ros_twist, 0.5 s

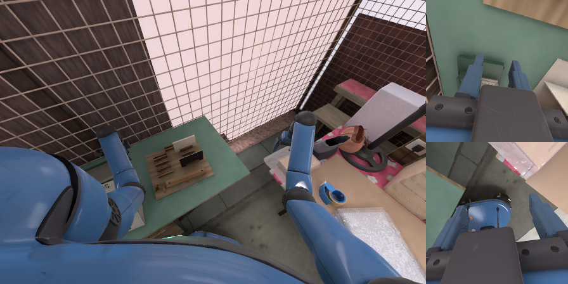R 617 -234 227, 0 0 -100, 0 -100 0, 94. L 431 596 147, 7 7 -100, -72 -68 -10, 41. Base. Camera 101 18 903, 57 14 -81, 24 -97 0

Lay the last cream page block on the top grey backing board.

right_twist: {linear: {x: 0.000, y: 0.000, z: 0.000}, angular: {x: 0.00, y: 0.00, z: 0.00}}
right_gripper: {position: 0.094}
left_twist: {linear: {x: 0.149, y: -0.177, z: 0.003}, angular: {x: -0.06, y: 0.05, z: -0.04}}
left_gripper: {position: 0.041}
cmd_vel: {linear: {x: 0.000, y: 0.000}, angular: {z: 0.000}}
